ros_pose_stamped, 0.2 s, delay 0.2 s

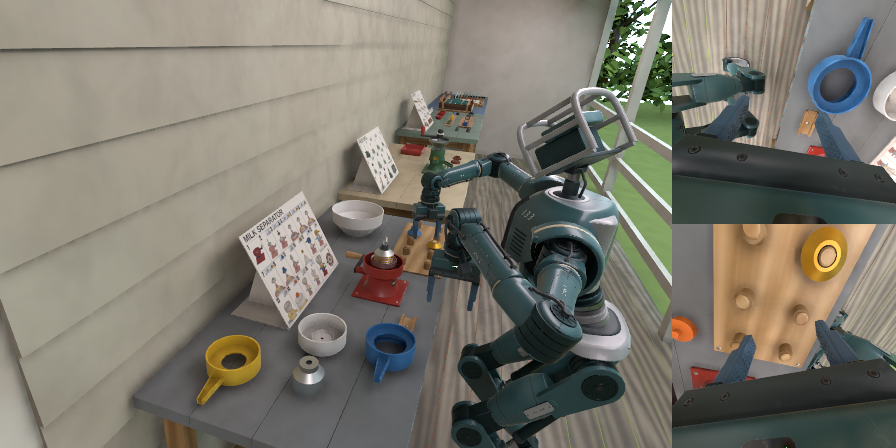R 417 -277 823, -3 4 -100, -86 -51 0, 77. L 273 302 921, 1 -1 -100, 100 2 1, 85. Base. Camera 245 1236 1497, 30 -86 -40, -94 -35 4
right_pose: {position: {x: 0.4166, y: -0.2774, z: 0.8226}, orientation: {x: -0.869, y: 0.494, z: 0.022, w: 0.012}}
right_gripper: {position: 0.0766}
left_pose: {position: {x: 0.2733, y: 0.3016, z: 0.9215}, orientation: {x: 0.698, y: 0.716, z: -0.001, w: 0.005}}
left_gripper: {position: 0.0846}
base: {forward: 0.0000, left: 0.0000, turn_left: 0.000}

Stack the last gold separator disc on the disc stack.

right_pose: {position: {x: 0.3899, y: -0.3587, z: 0.7946}, orientation: {x: -0.870, y: 0.494, z: 0.005, w: 0.001}}
left_pose: {position: {x: 0.2736, y: 0.3016, z: 0.9213}, orientation: {x: 0.698, y: 0.716, z: 0.000, w: 0.004}}
base: {forward: -0.0001, left: 0.0000, turn_left: 0.000}
